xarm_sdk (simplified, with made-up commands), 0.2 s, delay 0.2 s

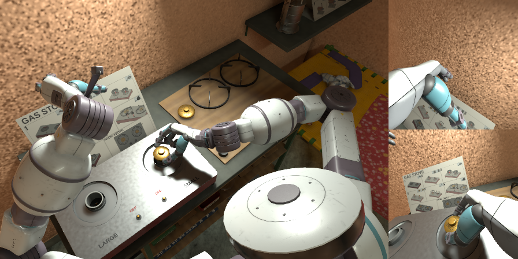R 605 96 116, 0 74 -67, 100 0 0, 34, tips 22 21 153, 21 95 154, 8 55 79. L 738 280 412, 70 -38 -61, -55 -83 -11, 119, tips 21 13 152, 30 -130 154, 6 -130 154. Camera 64 254 1013, 52 -27 -81, -44 -90 2
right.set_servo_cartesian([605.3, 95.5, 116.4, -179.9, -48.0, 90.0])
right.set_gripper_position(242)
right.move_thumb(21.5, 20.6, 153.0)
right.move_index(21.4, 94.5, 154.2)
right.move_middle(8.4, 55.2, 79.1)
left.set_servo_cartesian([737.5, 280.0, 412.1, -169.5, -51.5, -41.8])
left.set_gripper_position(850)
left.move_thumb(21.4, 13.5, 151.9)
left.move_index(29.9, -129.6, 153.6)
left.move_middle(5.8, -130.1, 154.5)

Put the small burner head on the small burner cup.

right.set_servo_cartesian([604.0, 93.3, 111.1, -179.8, -48.0, 89.9])
right.set_gripper_position(132)
right.move_thumb(22.5, 32.6, 151.4)
right.move_index(22.8, 82.2, 152.5)
right.move_middle(8.4, 55.2, 79.0)
left.set_servo_cartesian([737.5, 280.1, 412.0, -169.5, -51.5, -41.7])
